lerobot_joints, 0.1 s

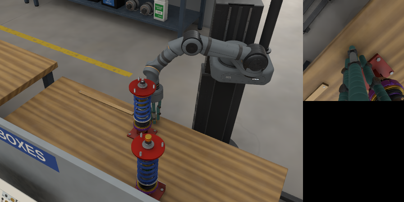R joints -22 113 72 70 -5 50 95, 228 -376 24, 10 7 -99, 43 90 11, 29. Torso joints 767. Base. Camera 1411 -310 1159, -76 -5 -65, -9 100 2
{"j1.pos": -21.8, "j2.pos": 112.8, "j3.pos": 72.2, "j4.pos": 69.5, "j5.pos": -4.5, "j6.pos": 49.9, "j7.pos": 95.1, "grip.pos": 22, "t1.pos": 766.6, "forward.pos": 0.0, "left.pos": 0.0, "turn_left.pos": 0.0}

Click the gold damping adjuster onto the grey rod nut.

{"j1.pos": -22.0, "j2.pos": 113.0, "j3.pos": 72.6, "j4.pos": 69.5, "j5.pos": -4.2, "j6.pos": 49.2, "j7.pos": 95.2, "grip.pos": 10, "t1.pos": 766.6, "forward.pos": 0.0, "left.pos": 0.1, "turn_left.pos": 0.0}
